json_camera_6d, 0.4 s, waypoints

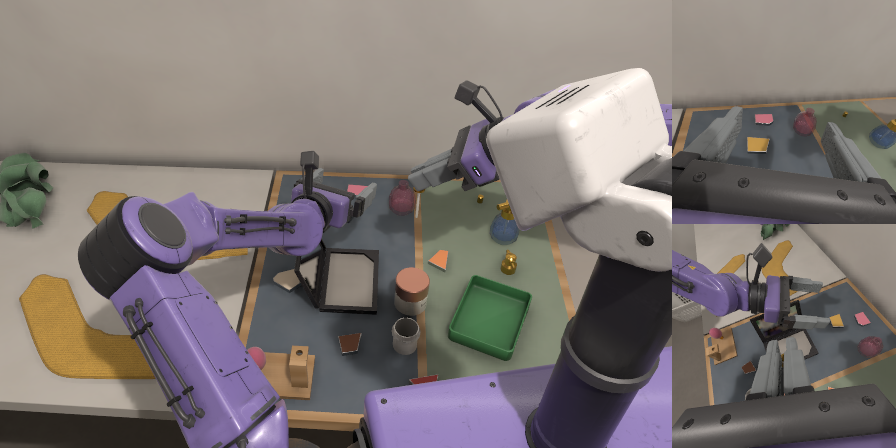R 130 -72 954, -73 30 61, 31 -65 69, 9. L 15 -71 1126, 40 -38 84, 91 28 -31, 94. Base. Camera 876, -1 -73 -69
{"right": {"position": [0.130, -0.072, 0.954], "rotation": [-0.602, -0.701, -0.384, 0.315, -0.649, 0.692], "gripper": 0.009}, "left": {"position": [0.015, -0.071, 1.126], "rotation": [0.114, -0.882, -0.457, 0.911, 0.276, -0.307], "gripper": 0.094}, "base": [0.000, 0.000, 0.000]}

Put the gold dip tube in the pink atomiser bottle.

{"right": {"position": [0.130, -0.072, 0.955], "rotation": [-0.601, -0.701, -0.384, 0.314, -0.649, 0.693], "gripper": 0.000}, "left": {"position": [0.112, -0.051, 1.203], "rotation": [0.113, -0.900, -0.420, 0.929, 0.246, -0.277], "gripper": 0.094}, "base": [0.000, 0.000, 0.000]}
